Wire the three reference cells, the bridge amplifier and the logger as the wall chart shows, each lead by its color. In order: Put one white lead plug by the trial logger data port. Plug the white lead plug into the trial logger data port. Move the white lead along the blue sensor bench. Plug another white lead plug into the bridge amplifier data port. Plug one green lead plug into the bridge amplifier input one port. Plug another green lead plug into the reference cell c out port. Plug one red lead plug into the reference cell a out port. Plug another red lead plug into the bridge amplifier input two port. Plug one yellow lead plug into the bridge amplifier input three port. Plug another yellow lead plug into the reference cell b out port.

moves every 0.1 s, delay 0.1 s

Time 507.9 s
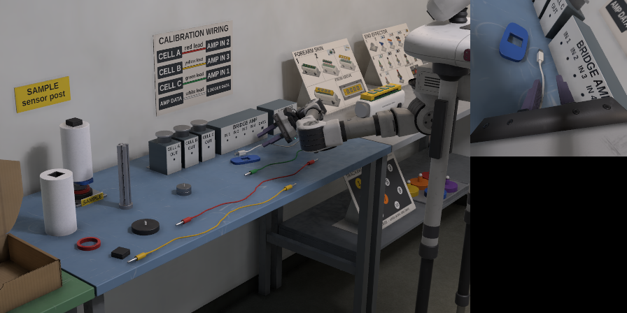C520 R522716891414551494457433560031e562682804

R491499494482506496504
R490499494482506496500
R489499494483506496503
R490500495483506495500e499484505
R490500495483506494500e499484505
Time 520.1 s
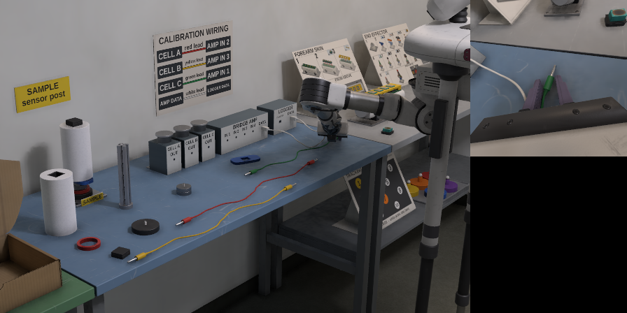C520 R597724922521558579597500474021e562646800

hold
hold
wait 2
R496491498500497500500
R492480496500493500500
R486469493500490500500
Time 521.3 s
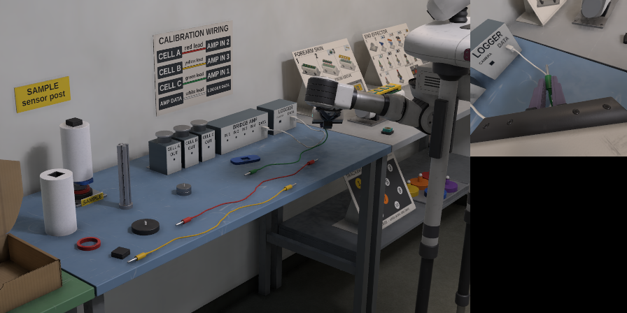C520 R583708914499558581600500501012e565641783

R454497469500484500500
R454497469500485500500e510507468
R454498469500485501500e510508471
R453499470500484501500
R452500471500484500500
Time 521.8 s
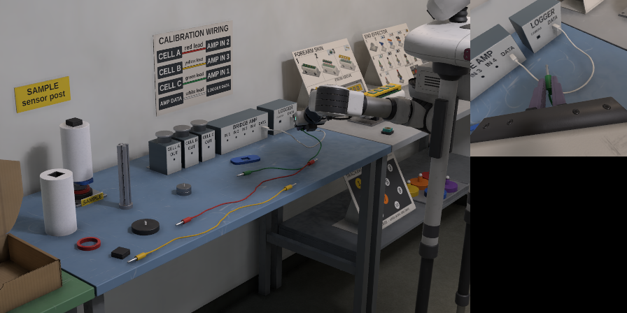C520 R558706897476558578596500529012e571643765

R452501471500484500500
R452501472500484500500
R451502473500484500500
R452502473500484500500e503510491
R452503473500484501500e502511492
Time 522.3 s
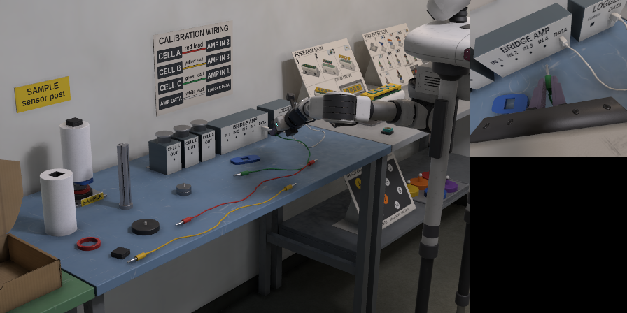C520 R532706882455558568583500556012e575646757

R455504479500486501500e498511500
R459506487500489500500e495510505
R465509498500493500500
R472511506500496500500
R481510510
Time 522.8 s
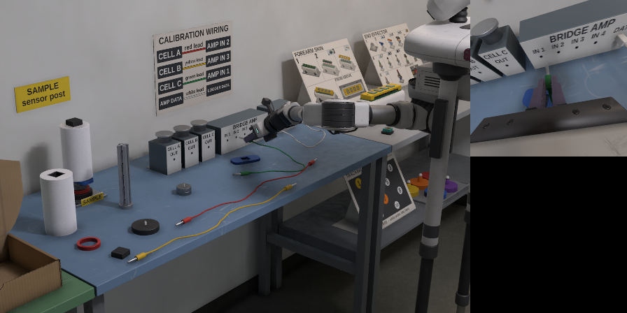C520 R509709873441558556568500573012e573651758

R488508510
R494504506
R498501502
hold
hold
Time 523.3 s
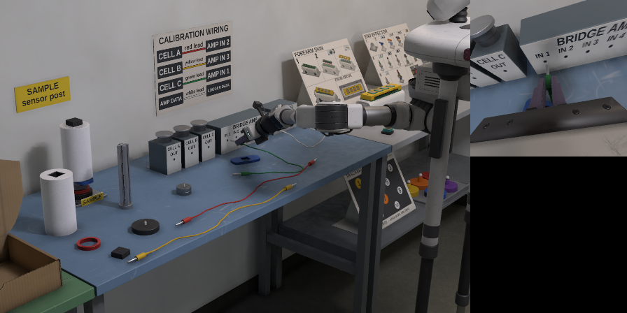C520 R503712877440558555567500574012e570654763

R497501502500499500500
R495501503500498500500
R495501504
R496500503
R497500503
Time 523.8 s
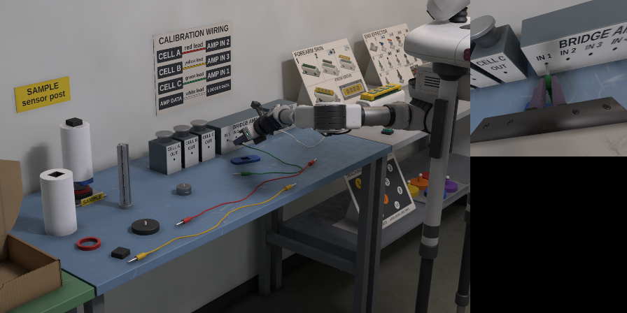C520 R501713878439558554566500575012e569655764

R497500503
R496500503
R497500503
R498499502
hold
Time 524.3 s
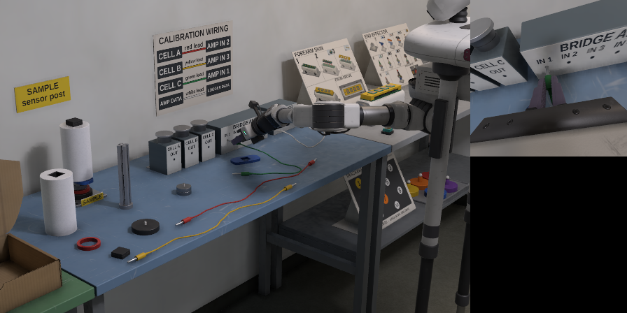C520 R499713879439558554566500575012e568655766

hold
R494500505500500501500
R489500510
R486500513
R486500513
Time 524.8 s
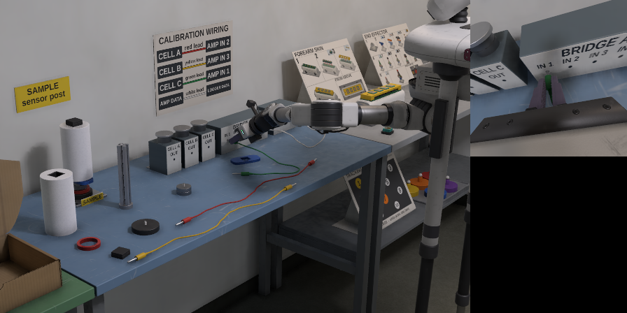C520 R497713882439558554566500575012e567655769

R488500511
hold
hold
R498499502
R500499500
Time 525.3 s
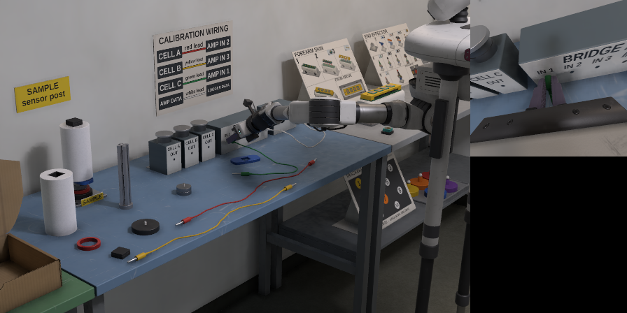C520 R495713883439559553566500575012e566654773

hold
R500499500
hold
hold
R500499500500500500512
hold
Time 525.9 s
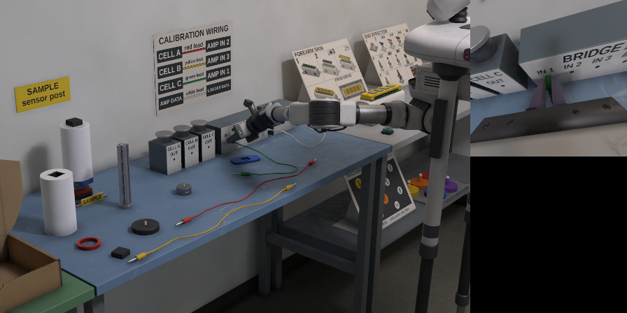C520 R495713883439558554566500575012e566654772

hold
hold
hold
hold
hold
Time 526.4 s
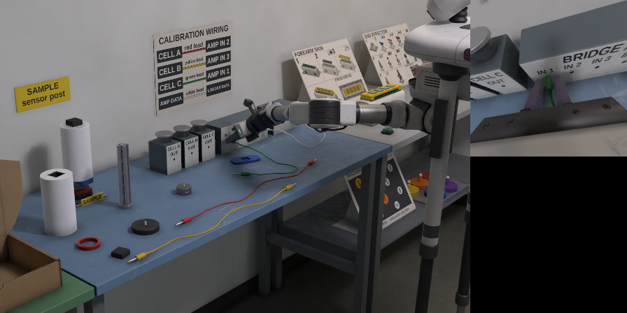C520 R495713883439558554566500575024e566654772

hold
R505492496
R510484491500499500503
R515478485500498500500
R519478480500496500505
R519482469501494500500
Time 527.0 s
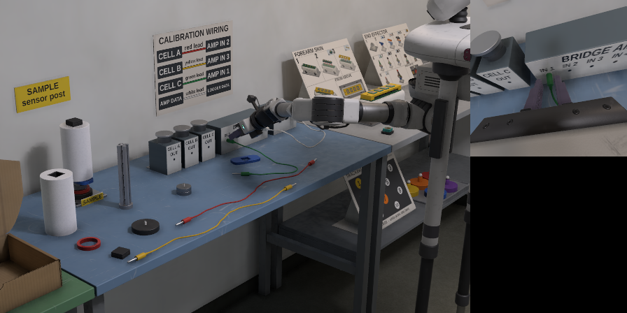C520 R499707880438558553565500576027e568650768

R517487460501493500503
R512494453500493501500
R508501450500493501504
R506507450500493500500
R505511451500493500503
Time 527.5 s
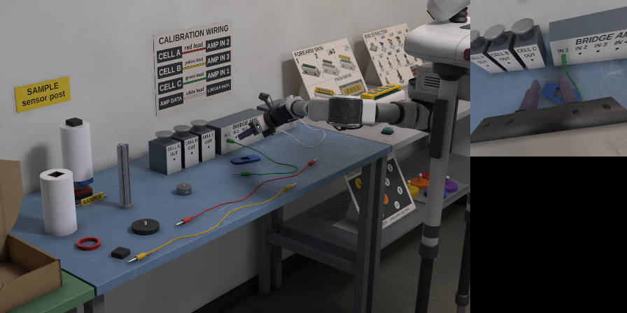C520 R507701861432557546556500583036e579647750

R505516453500493500500
R505521456500493500500
R505522464500494500500
R504521471500495500503
R502516480500497500500
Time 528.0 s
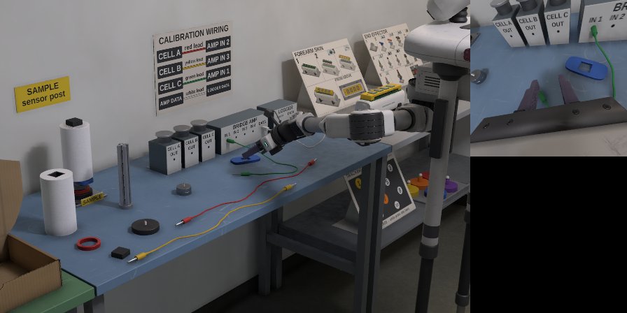C520 R510710834426557536544500590039e592653734

R501511487500498500500e508512492
R501506494
R500502498
hold
hold
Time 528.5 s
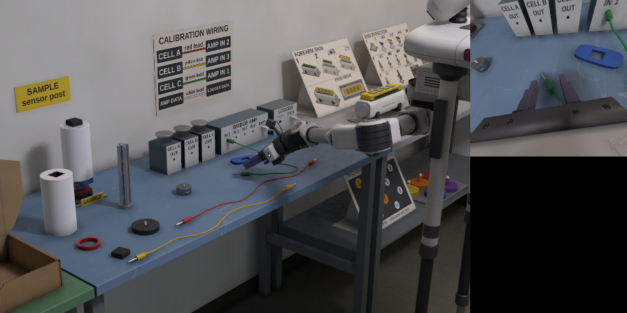C520 R511715828425557534541500591042e596658731

R496509500500499500494
R493518500500499500492
R493520501
R495516502
R497509501
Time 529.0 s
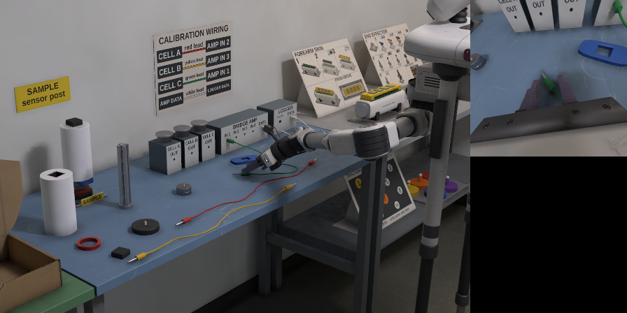C520 R508721828425557533541500591034e594663732

hold
hold
R500500500500500500466
hold
hold
